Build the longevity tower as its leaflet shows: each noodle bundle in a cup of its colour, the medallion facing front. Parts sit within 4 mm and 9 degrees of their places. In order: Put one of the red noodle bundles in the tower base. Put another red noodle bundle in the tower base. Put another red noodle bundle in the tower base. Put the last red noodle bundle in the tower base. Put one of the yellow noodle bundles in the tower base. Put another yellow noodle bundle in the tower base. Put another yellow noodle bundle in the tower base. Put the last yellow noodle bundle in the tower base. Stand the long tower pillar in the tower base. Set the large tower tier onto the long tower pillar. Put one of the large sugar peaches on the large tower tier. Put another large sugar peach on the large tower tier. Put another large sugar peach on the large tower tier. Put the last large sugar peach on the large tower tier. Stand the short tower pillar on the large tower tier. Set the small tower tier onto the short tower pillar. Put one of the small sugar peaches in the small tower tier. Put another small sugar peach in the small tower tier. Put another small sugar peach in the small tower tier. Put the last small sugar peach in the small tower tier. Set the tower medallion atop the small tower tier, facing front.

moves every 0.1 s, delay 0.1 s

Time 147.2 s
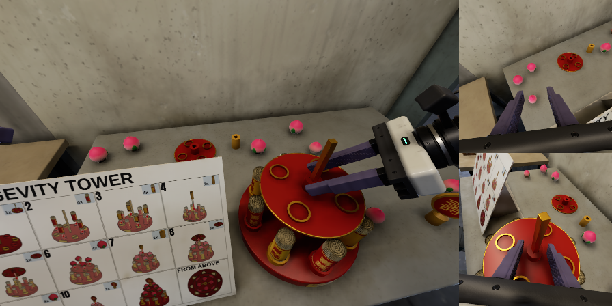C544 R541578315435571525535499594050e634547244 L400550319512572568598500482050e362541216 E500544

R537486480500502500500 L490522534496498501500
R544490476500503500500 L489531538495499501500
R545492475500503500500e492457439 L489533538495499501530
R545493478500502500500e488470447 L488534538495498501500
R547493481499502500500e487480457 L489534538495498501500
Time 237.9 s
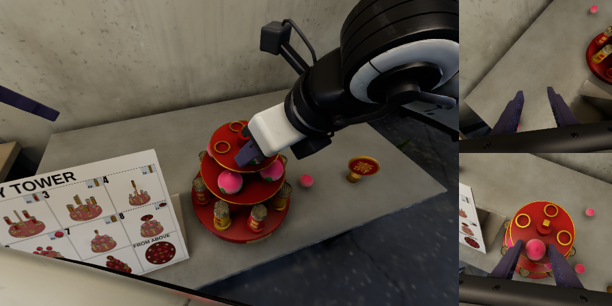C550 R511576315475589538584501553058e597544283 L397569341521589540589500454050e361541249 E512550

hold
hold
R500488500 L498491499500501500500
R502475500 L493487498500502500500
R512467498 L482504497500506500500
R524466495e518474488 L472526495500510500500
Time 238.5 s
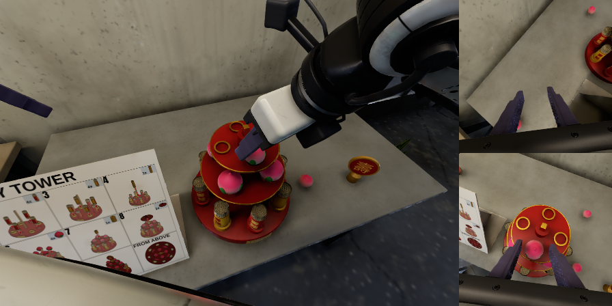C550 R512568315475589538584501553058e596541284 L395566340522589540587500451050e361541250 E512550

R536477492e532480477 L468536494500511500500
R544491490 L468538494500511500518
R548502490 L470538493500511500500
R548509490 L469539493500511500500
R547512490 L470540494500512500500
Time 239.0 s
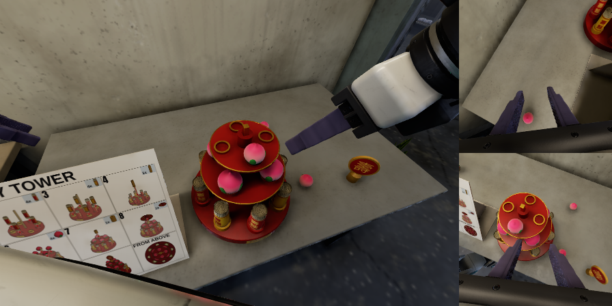C550 R534561310475589538584501554058e613536270 L377586337531589534575499434056e361543241 E512550

R547515490 L471541494500512501500e500502504
R547516490 L473542495501511501500e500502506
R547515490 L476541495501511501500e500501510
R547515490 L482539495500510501500e500500513
R546516491 L488534497500508501500
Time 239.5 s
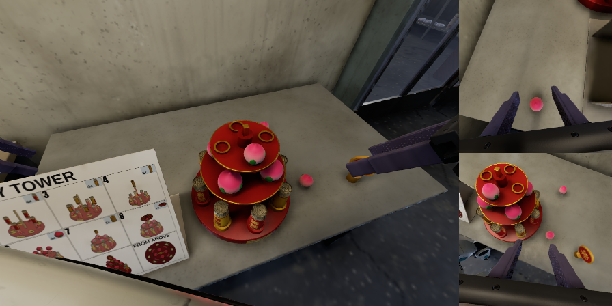C550 R561569304475589538584501554058e630543241 L362609334538589527558500419068e361544244 E512550

R546517491 L493526498500505501500
R546517491 L497519499500503501500
R540516491 L499510500
R532515493
R520516496 L500500500
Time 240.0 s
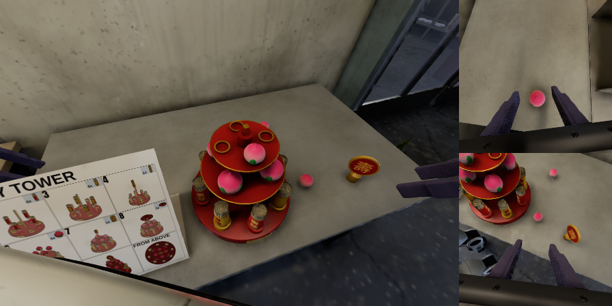C550 R584578299475589538584501554058e633538210 L360620333539589524552500415068e361543249 E512550

R509515498
R504508499
hold
R500500500
hold
L500502500
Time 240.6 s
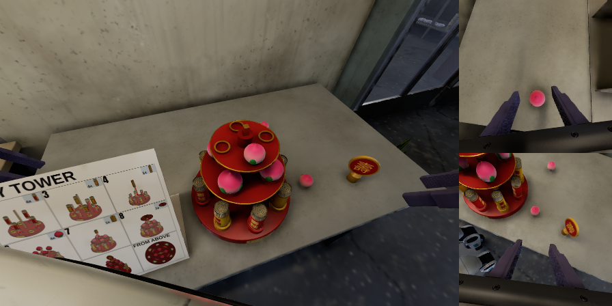C550 R589583298476589538584500554058e633535203 L360620333538589524552500415068e361543249 E512550

L500510500
L500519500
L500525500
L500527500
L500522500
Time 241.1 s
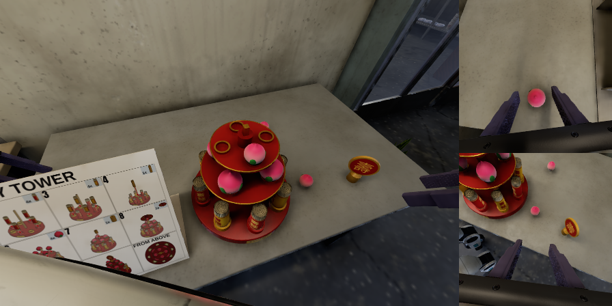C550 R589583298476589538584500554058e633535203 L360629333539589524552500415068e361543252 E512550

L499516500500499500460
L500509500500499500460
L500503501500500500460e500496504
L500501500500500500460e500496503
L500501499500500500460
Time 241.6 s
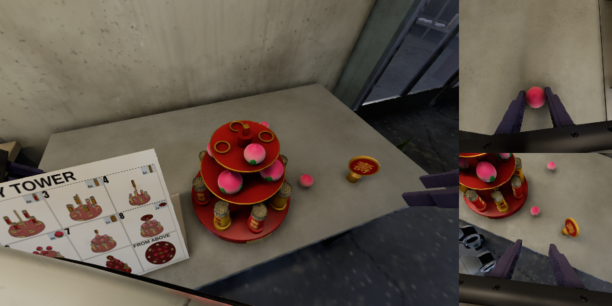C550 R589583298476589538584500554058e633535203 L360635333539589524553500415040e362542256 E512550

hold
hold
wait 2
L501488500
L505475501500501500500
L517465504
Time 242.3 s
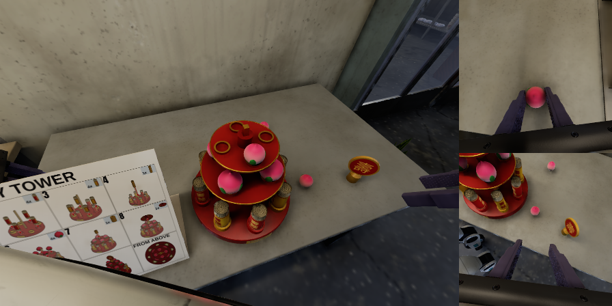C550 R589583298476589538584500554058e633535203 L360633333539589524553500415040e362541254 E512550

L529462507500502500500
L538466510500503500500
L544471511500503499500
L547475512500503499500
L548478512500503499500
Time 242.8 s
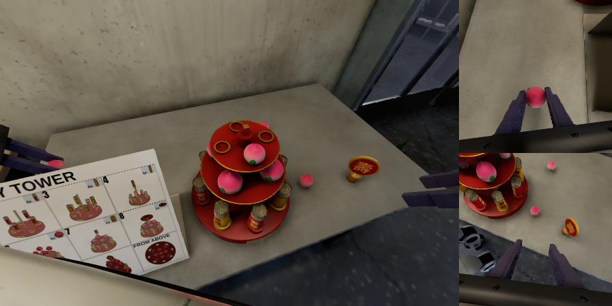C550 R589583298476589538584500554058e633535203 L377614337539589523550500413040e361541249 E512550

L549479512
L549480512500502499500
L549480511500503499500
L549481509500503499500
L550480507500503500500
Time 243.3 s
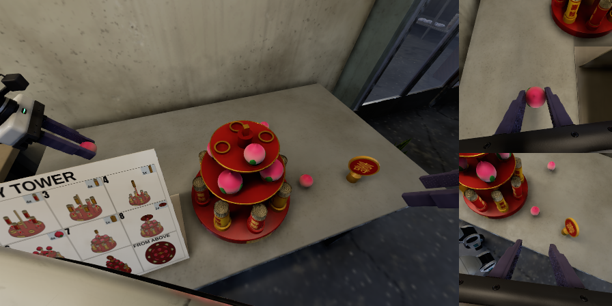C550 R589583298476589538584500554058e633535203 L404603344540589521545500411040e362539256 E512550

L550480504500503500500
L550480500500502499500
L550480498500502499500
L550479495500503499500
Re500501500 L549479493500503499500e509491523
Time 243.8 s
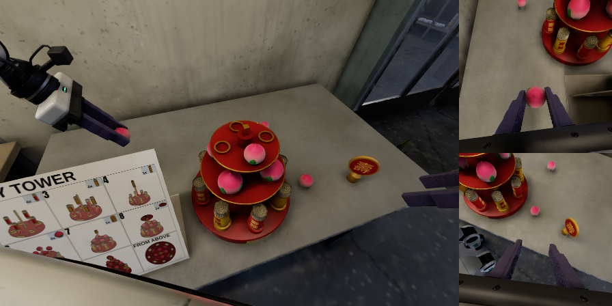C550 R589583298476589538584500554058e633535203 L432592345541589519541500409040e365537268 E512550

L549480489500503500500
L548480487
L548481484500502499500
L547480482500503499500
L547481481500503499500e518484525
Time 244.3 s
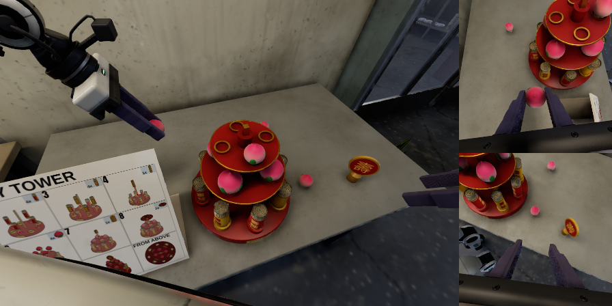C550 R589583298476589538584500554058e633535203 L459580338542589517537500407040e371531282 E512550

L547482481500503499500e522481526
L547482481500503499500
L546482481500503499500
L542486483500502500500
L535491486500502500500
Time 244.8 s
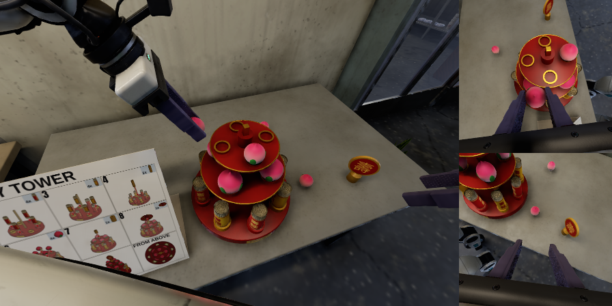C550 R589583298476589538584500554058e633536203 L485570327543589515532500405040e385521297 E512550

L523499491
L512506496
L505506498
hold
hold
